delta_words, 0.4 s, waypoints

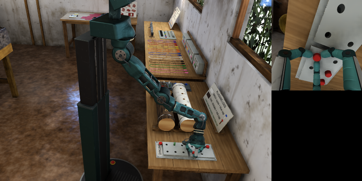R 411 1051 1012, 0 100 0, 17 0 99, 26, tips 0 -22 136, 19 11 136, -19 11 136. Base. Camera 1063, 2 51 86, 100 -5 0

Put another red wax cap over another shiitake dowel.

R down 1 close 9t500502500i496498500m504498500
